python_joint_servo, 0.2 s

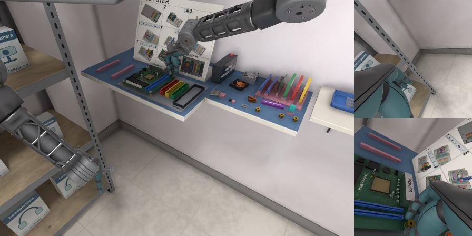R joints 43 46 -87 98 26 -34 39, 463 -125 914, 0 -1 -100, 79 61 0, 12, tips 15 31 124, 24 58 126, 7 59 126, -10 41 66. L joints -9 7 -83 45 -47 -63 145, 76 111 632, -1 0 -100, -88 -48 1, 96, tips 15 12 123, 21 -106 124, 4 -106 125, -13 -107 122. Torso joints 576. Camera -372 -267 1364, 76 11 -64, 15 -99 0
right.servo_j([0.758, 0.797, -1.521, 1.716, 0.457, -0.595, 0.688])
right.gripper.move(0.012)
right.move_thumb(0.015, 0.031, 0.124)
right.move_index(0.024, 0.058, 0.126)
right.move_middle(0.007, 0.059, 0.126)
right.move_ring(-0.010, 0.041, 0.066)
left.servo_j([-0.152, 0.131, -1.445, 0.779, -0.827, -1.102, 2.528])
left.gripper.move(0.096)
left.move_thumb(0.015, 0.012, 0.123)
left.move_index(0.021, -0.106, 0.124)
left.move_middle(0.004, -0.106, 0.125)
left.move_ring(-0.013, -0.107, 0.122)
torso.move(0.576)

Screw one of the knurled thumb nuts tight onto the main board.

right.servo_j([0.597, 0.751, -1.359, 1.760, 0.208, -0.831, 1.031])
right.gripper.move(0.000)
right.move_thumb(0.016, 0.051, 0.119)
right.move_index(0.022, 0.049, 0.123)
right.move_middle(0.006, 0.051, 0.122)
right.move_ring(-0.010, 0.041, 0.063)
left.servo_j([-0.151, 0.132, -1.444, 0.781, -0.826, -1.102, 2.527])
